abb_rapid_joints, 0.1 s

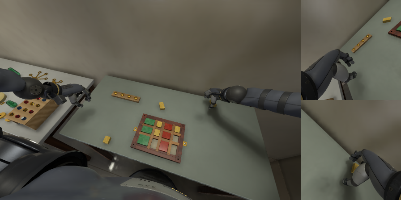R joints 93 40 -124 92 -130 36 -109, 614 -200 73, -1 0 -100, 99 17 -1, 69, tips 15 5 124, 24 89 125, 7 89 125, -10 40 66, -21 39 60. L joints -7 130 -45 128 117 10 -9, 358 437 164, 0 0 -100, -99 17 0, 25, tips 15 -27 125, 24 -67 125, 6 -67 125, -10 -40 66, -21 -39 60. Torso joints 782. Base. Camera 121 20 635, 58 17 -80, 28 -96 0
T_ROB_R: MoveAbsJ [92.7,39.9,-123.9,91.8,-130.2,35.8,-109.3], vmax, fine, tool0;
T_ROB_R: g_MoveTo 68.7;
T_ROB_R: Set_thumb [15.4,5.1,124.3];
T_ROB_R: Set_index [24.0,88.9,125.4];
T_ROB_R: Set_middle [6.6,88.6,125.2];
T_ROB_R: Set_ring [-10.0,40.4,66.2];
T_ROB_R: Set_little [-21.1,39.4,59.6];
T_ROB_L: MoveAbsJ [-7.0,130.3,-45.3,128.0,117.3,9.7,-9.0], vmax, fine, tool0;
T_ROB_L: g_MoveTo 24.9;
T_ROB_L: Set_thumb [14.8,-27.0,124.5];
T_ROB_L: Set_index [24.0,-67.2,125.3];
T_ROB_L: Set_middle [6.2,-66.6,125.3];
T_ROB_L: Set_ring [-9.6,-40.2,65.7];
T_ROB_L: Set_little [-21.3,-39.0,59.5];
Set_torso [781.5];
Set_base [0.0,0.0,0.0];

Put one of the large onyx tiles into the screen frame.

T_ROB_R: MoveAbsJ [91.8,39.4,-124.6,81.9,-120.4,28.8,-122.7], vmax, fine, tool0;
T_ROB_R: g_MoveTo 68.6;
T_ROB_R: Set_thumb [15.4,5.2,124.4];
T_ROB_R: Set_index [23.9,89.1,125.4];
T_ROB_R: Set_middle [6.5,89.3,125.2];
T_ROB_R: Set_ring [-10.0,40.1,65.5];
T_ROB_R: Set_little [-20.8,39.5,59.7];
T_ROB_L: MoveAbsJ [-6.8,130.2,-45.3,127.9,117.3,9.6,-9.0], vmax, fine, tool0;
T_ROB_L: Set_thumb [15.0,-27.0,124.5];
T_ROB_L: Set_index [24.1,-68.0,125.3];
T_ROB_L: Set_middle [6.1,-67.0,125.2];
T_ROB_L: Set_ring [-9.6,-40.2,65.8];
T_ROB_L: Set_little [-21.0,-38.7,59.4];
